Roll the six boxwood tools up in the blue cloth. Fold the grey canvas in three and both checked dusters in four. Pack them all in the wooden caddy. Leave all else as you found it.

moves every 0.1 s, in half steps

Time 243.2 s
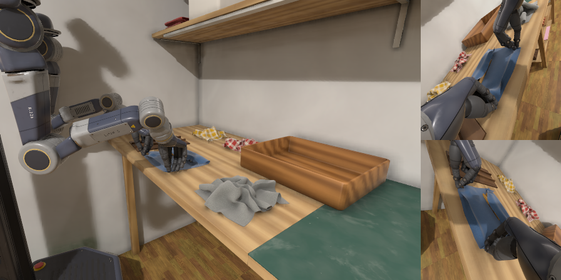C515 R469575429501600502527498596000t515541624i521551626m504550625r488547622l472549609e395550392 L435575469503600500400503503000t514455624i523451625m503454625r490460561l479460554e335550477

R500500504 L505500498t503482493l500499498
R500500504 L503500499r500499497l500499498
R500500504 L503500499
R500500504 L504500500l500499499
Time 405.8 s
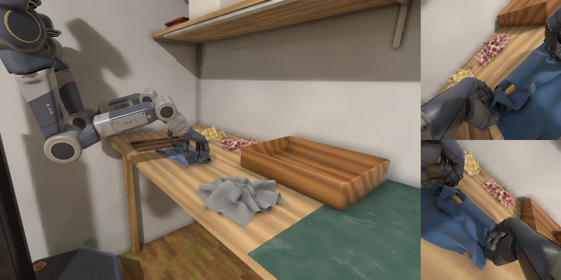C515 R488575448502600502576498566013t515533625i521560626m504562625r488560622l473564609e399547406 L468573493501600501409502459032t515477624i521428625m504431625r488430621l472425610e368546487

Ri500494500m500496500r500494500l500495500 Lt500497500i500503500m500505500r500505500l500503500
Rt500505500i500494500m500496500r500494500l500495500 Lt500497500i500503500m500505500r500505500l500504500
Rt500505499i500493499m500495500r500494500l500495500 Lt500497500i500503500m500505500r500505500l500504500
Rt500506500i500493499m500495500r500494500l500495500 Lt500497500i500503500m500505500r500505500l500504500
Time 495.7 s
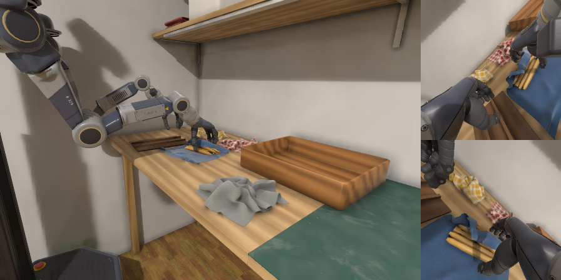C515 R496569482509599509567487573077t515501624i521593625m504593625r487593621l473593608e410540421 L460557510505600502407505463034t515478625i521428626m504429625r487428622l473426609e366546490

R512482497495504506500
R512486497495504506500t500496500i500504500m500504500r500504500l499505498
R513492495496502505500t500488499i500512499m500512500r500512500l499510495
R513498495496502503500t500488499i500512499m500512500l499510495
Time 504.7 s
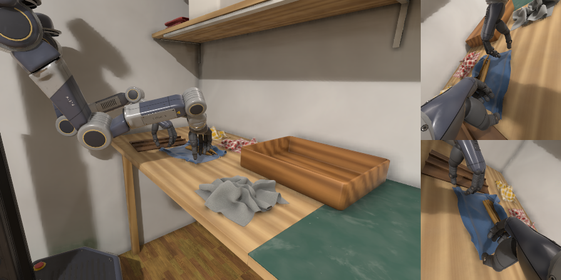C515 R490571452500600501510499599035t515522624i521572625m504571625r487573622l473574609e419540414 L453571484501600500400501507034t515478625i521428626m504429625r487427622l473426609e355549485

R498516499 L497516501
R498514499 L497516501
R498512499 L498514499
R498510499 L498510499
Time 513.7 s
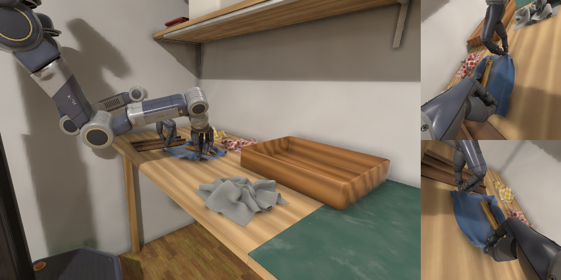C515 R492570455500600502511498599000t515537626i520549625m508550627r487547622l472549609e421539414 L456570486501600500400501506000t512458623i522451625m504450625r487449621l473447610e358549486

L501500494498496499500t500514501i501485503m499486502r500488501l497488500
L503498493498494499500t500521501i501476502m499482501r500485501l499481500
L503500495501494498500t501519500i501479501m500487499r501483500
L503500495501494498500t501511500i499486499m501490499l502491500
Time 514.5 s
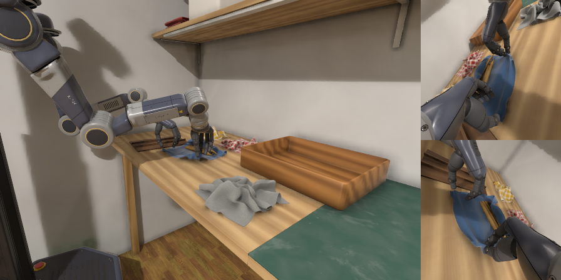C515 R492570455500600502511498599000t515537626i520549625m508550627r487547622l472549609e421539414 L457571484502600500400502500037t514480624i522427626m504428625r487428621l472426609e358549485

L497512501t501499500i499500500
L498514499
L498512499t501499500i500501500
L498510499i500501500
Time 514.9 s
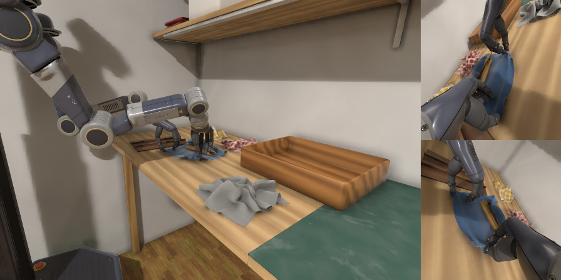C515 R492570455500600502511498599000t515537626i520549625m508550627r487547622l472549609e421539414 L457574484502600500400502500036t514479624i521427626m504428625r487428621l472425609e357549485

L498508499
L498506499
hold
L498502499
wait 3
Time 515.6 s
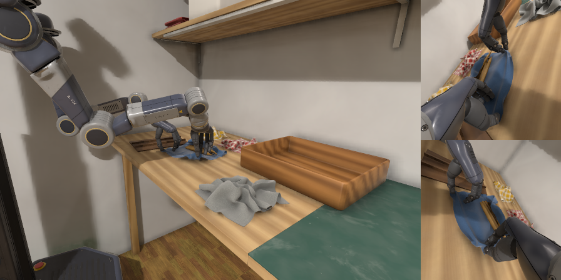C515 R492570455500600502511498599000t515537626i520549625m508550627r487547622l472549609e421539414 L457575484502600500400502500035t515478624i521428626m504428625r487428621l472425609e357549485

hold
Lt500499500i500502500m500501500l500502500
L500502500t500495500i500506500m500505500r500505500l500506500
L504502500
L504502500501500498500t500495500i500506500m500505500l500505500
L505502498t500495500i500506500m500505500r500505500l501505500
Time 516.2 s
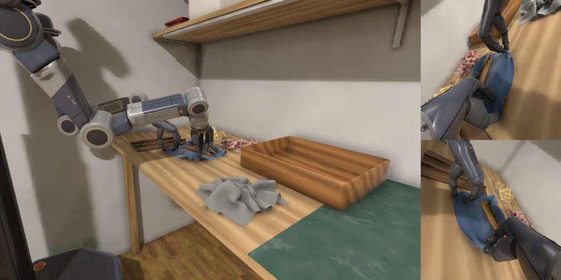C515 R492570455500600502511498599000t515537626i520549625m508550627r487547622l472549609e421539414 L458575484502600500400502500025t515474624i521435626m504434625r487433621l472432609e357549485

L505502498499500497500i500506500m500505500l501505500
L505502498t500495500i500506500m500505500r500505500l500505500
L504502500t501495500i500506500m500506500r500505500l500504500
L504502500501500498500t501495500i500506500m500506500r500505500l500504500
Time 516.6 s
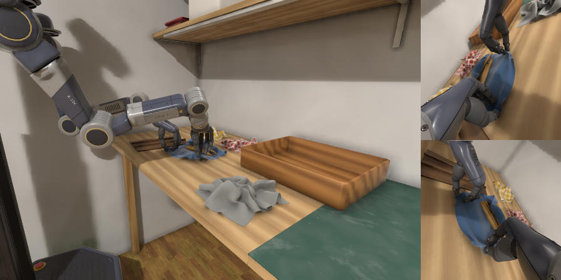C515 R492570455500600502511498599000t515537626i520549625m508550627r487547622l472549609e421539414 L460575484503600500400503500015t515470625i521441626m504439626r487438621l472437609e358549485

L504502500500500496500t500495500i500507500m500506500r500505500l500504500
L504502500500500496500t500495500i500507500m500506500r500505500l500504500
L504502500500500496500t500495500i500507499m500506500r500505500l500504500
L504502500500500496500t500494500i500506498m500506500r500505500l500504500
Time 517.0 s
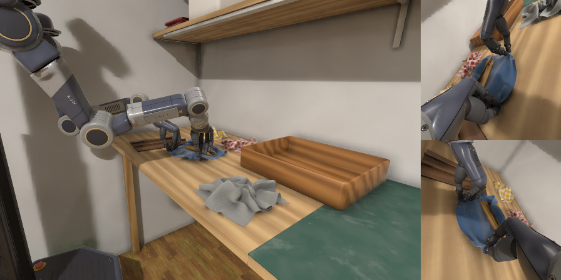C515 R492570455500600502511498599000t515537626i520549625m508550627r487547622l472549609e421539414 L461575484506600500400506500001t515465625i521450626m504448626r487445622l472443609e358549485

L503502499500500496500t500494500m500506500r500505500l500504500
Lt500493499i500503499m500505499r500505500l500505500
Lt501491499r500505500l500505500
Lt501486496i499506498m500504498r500504500l500505500
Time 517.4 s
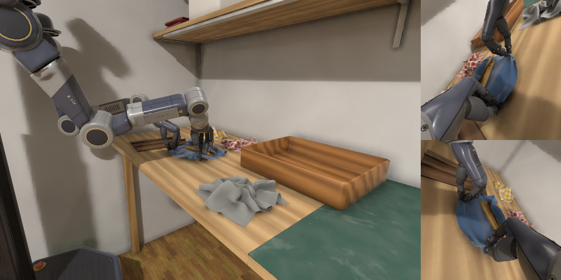C515 R492570455500600502511498599000t515537626i520549625m508550627r487547622l472549609e421539414 L462575484508600500400508500000t515463626i522450626m504452626r487451622l472449609e358549485

Lt503476491i498512495m501507497
Lt504467484i497518492m501509495
Lt504468485
hold
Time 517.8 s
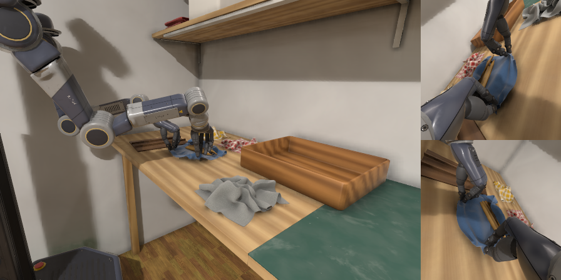C515 R492570455500600502511498599000t515537626i520549625m508550627r487547622l472549609e421539414 L462575484508600500400508500000t514459625i522449626m503454625r487453622l472451609e358549485

hold
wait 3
R500498500 L498496499
L499490502501500503500
R500496500498500499500 L501484503
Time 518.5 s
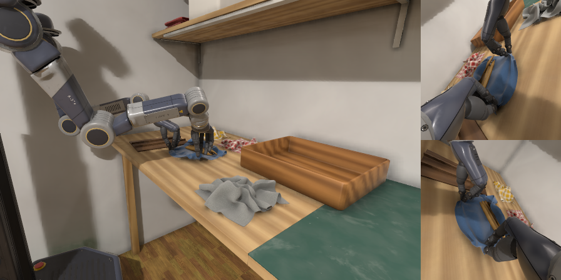C515 R492570455500600502511498599000t515537626i520549625m508550627r487547622l472549609e421539415 L462574484507600500400507500000t514458624i522449626m503454625r487453622l472451609e358549485

R500496500 L501480503500500504500
R499494502497500501500 L500478504
R501494503 L500480504500500504500
R505492504497500501500 L502480505499500506500
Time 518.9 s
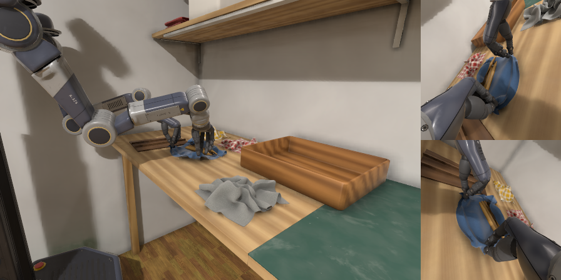C515 R493569456500600500511500599000t515537626i520549625m508550627r487547622l472549609e422538415 L462570485503600500400503500000t513453623i522451625m503455624r487453622l472451609e362548486

R506488505496500500500 L506480505499500506500
R506484510496500500500 L510482507501500507500
R509482513494500499500 L511482510500500509500t505477488
R511480514493500501500 L513482511498500508500
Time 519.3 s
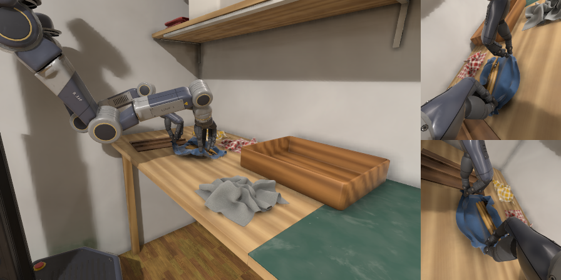C515 R495565458500600495511505599000t515536626i520549625m508550627r487547622l472549609e425536417 L464566487497600500400497500000t513453623i522451625m503455624r487453622l472451609e368546489

R511482514493500501500 L513484511501500507500
R514484516494500499500 L514486511501500507500
R514486516494500499500 L515488514500500509500
R514488516493500501500 L517490515500500509500
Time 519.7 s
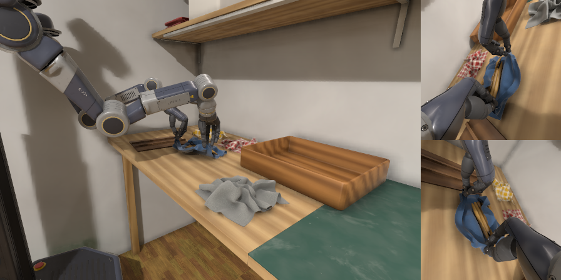C515 R499562461499600490511510599000t515536626i520549625m508550627r487547622l472549609e429531420 L468563490491600500400491500000t513453623i522451625m503455624r487453622l472451609e375543491

R516488517493500501500 L517490515501500507500
R514488516 L516490512499500506500
R508492511496500498500 L511492510500500504500
R503496504 L505494504501500503500
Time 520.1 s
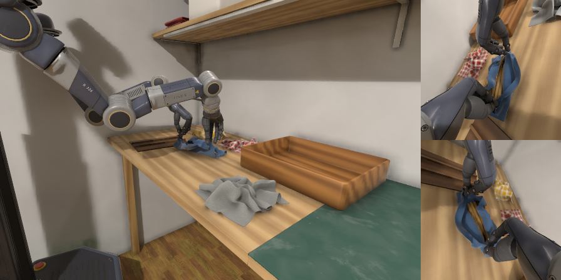C515 R501561464499599486510514598000t515536626i520549625m508550627r487547622l472549609e433527422 L471562493486599500401486500000t513453623i522451625m503455624r487453622l472451609e381539493

hold
R500496500500500500500
R498498499 L498500499
hold
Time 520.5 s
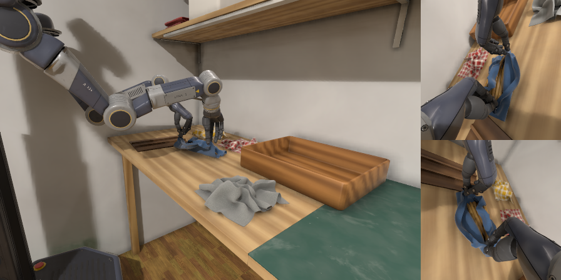C515 R502561464499599486511514598000t515536626i520549625m508550627r487547622l472549609e433527422 L471561493486599500401486500000t513453623i522451625m503455624r487453622l472451609e382539493

hold
R497500501
hold
hold
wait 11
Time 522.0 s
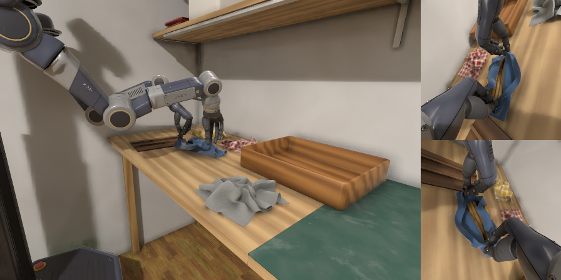C515 R501561464499599486510514598000t515536626i520549625m508550627r487547622l472549609e433527422 L471562493486599500401486500000t513453623i522451625m503455624r487453622l472451609e382539493

R500498500500502500500 L498498504500498500500
R504496500497504501500 L498498508499496502500
R509496500497504501500 L498496513499494502500
R512496499497504501500 L500496513501494503500
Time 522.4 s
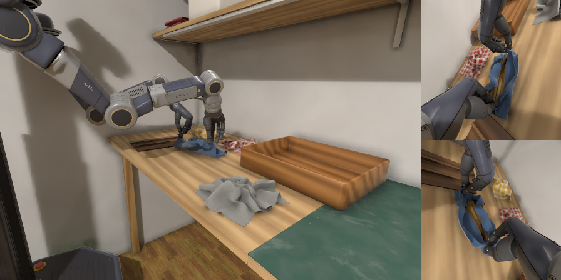C515 R503560464498599485513515598000t515537626i520549625m508550627r487547622l472549609e434526423 L471561495485599499401485497000t513453623i522451625m503455624r487453622l472451609e382538494

R510496498498506499500 L500496513501494503500
R510496498498506499500 L498496513499496502500
R507496499497504501500 L497496512499496502500
R507496499 L498496508501496503500
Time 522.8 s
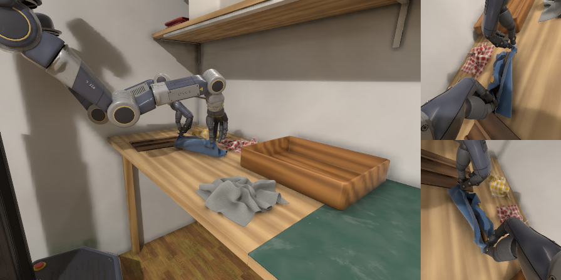C515 R505560464497599483516517597000t515536626i520549625m508550627r487547622l472549609e436524423 L471561497483599499402483494000t513453623i522451625m503455624r487453622l472451609e383537494

R503498499498502499500
hold
hold
hold
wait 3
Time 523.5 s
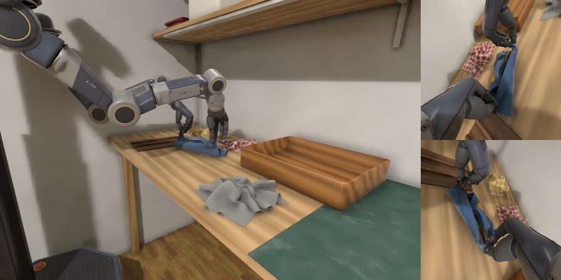C515 R506560464497598482517518597000t515536626i520549625m508550627r487547622l472549609e436524423 L471561498482598499402482493000t513453623i522451625m503455624r487453622l472451609e384537495

R499496497
hold
hold
hold
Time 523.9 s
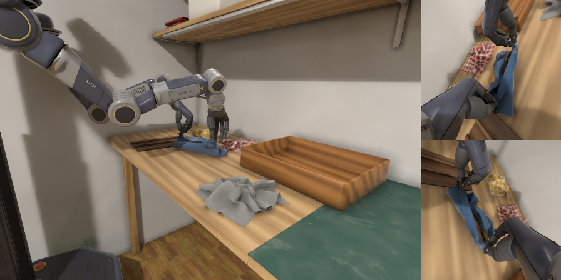C515 R506560464497598482517518597000t515536626i520549625m508550627r487547622l472549609e436524423 L471561498482598499402482493000t513453623i522451625m503455624r487453622l472451609e384537495

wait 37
R499498502
R503498504 L503496504
R508496506500502500500 L508492506499498502500
R512494508500504500500 L513490511499496502500
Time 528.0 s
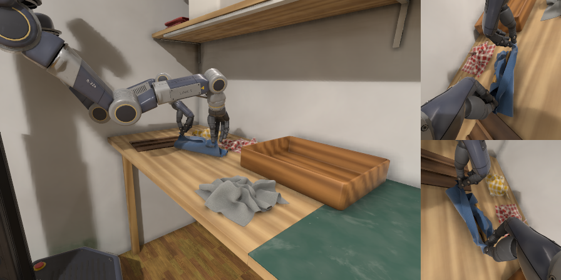C515 R507559465497598483518518597000t515536626i520549625m508550627r487547622l472549609e437522424 L472560498482598499402482492000t513453623i522451625m503455624r487453622l472451609e385536495

R513494511498504499500 L514488511499496502500
R514494511 L514490511500496504500
R514494511498502499500 L515492510
R513498511499504502500 L514498511501498503500
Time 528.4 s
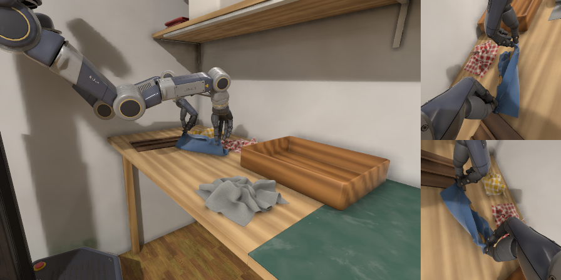C515 R511558468497598481520519596000t515536626i520549625m508550627r487547622l472549609e440519425 L476558501479598498403479490000t513453623i522451625m503455624r487453622l472451609e390533496

R511502510499504502500 L513502511499496502500
R513504511 L514504511499496502500
R513506511499502497500 L514506511
R511508510498504499500 L514506511501498503500
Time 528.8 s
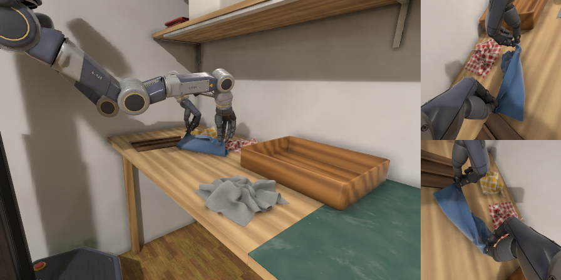C515 R514560470496598480522520595000t515536626i520549625m508550627r487547622l472549609e443515425 L479559504478597497403478488000t513453623i522451625m503455624r487453622l472451609e393530497

R509508509 L511508510
R508506506 L509506509500498500500
R505504504 L505504507500498500500
L503500504
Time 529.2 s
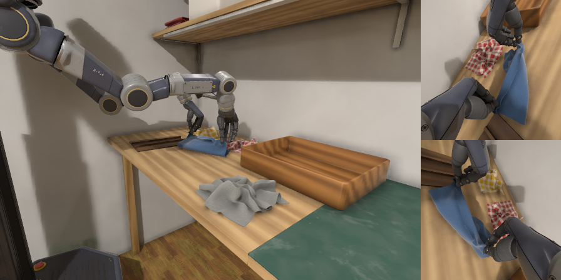C515 R516562472495598480523521595000t515536626i520549625m508550627r487547622l472549609e446511425 L482561506476597497404476487000t513453623i522451625m503455625r487453622l472451609e395528498

R498498499
hold
hold
hold
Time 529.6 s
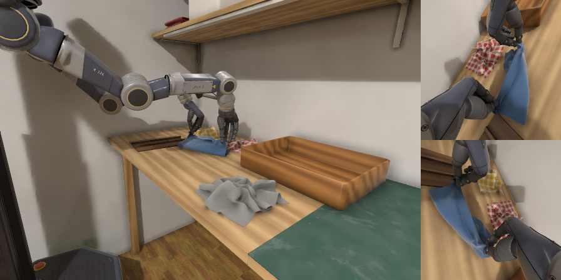C515 R516562472495598480523521595000t515537626i520549625m508550627r487547622l472549609e446511425 L482561506476597497404476486000t513453623i522451625m503455625r487453622l472451609e395527498

hold
hold
hold
hold
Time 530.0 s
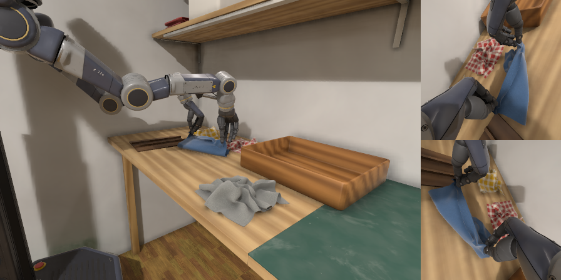C515 R516562472495598480523521595000t515537626i520549625m508550627r487547622l472549609e446511425 L482561506476597497404476486000t513453623i522451625m503455625r487453622l472451609e395527498

hold
hold
hold
hold
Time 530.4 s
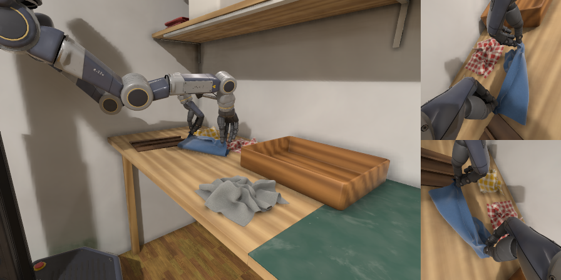C515 R516562472495598480523521595000t515537626i520549625m508550627r487547622l472549609e446511425 L482561506476597497404476486000t513453623i522451625m503455625r487453622l472451609e395527498

hold
hold
hold
hold
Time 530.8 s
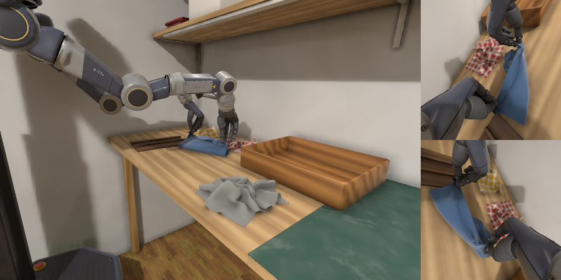C515 R516562472495598480523521595000t515537626i520549625m508550627r487547622l472549609e446511425 L482561506476597497404476486000t513453623i522451625m503455625r487453622l472451609e395527498

hold
hold
hold
hold
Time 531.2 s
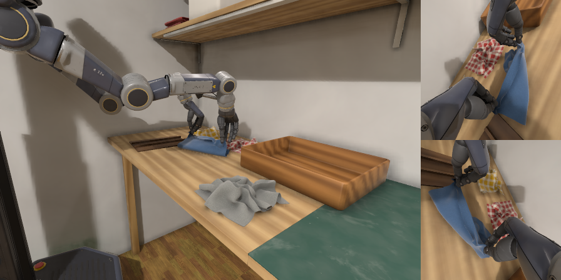C515 R516562472495598480523521595000t515537626i520549625m508550627r487547622l472549609e446511425 L482561506476597497404476486000t513453623i522451625m503455625r487453622l472451609e395527498

hold
hold
hold
hold
